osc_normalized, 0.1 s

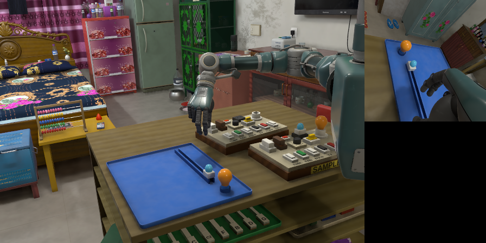R 478 -293 123, 1 0 -100, 3 100 0, 46, tips 15 16 124, 24 78 126, 6 78 125, -10 40 66, -22 39 59. Base. Camera 190 749 528, 32 -89 -33, -95 -32 -6

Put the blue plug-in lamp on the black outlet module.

[-0.033, 0.101, -0.015, -0.003, 0.006, 0.107, 0.03, 0.000, 0.000, 0.000, 0.000, 0.000, 0.000, 0.000, 0.000, 0.000, 0.000, 0.000, 0.000, 0.000, 0.000, 0.000, 0.000, 0.000, 0.000]
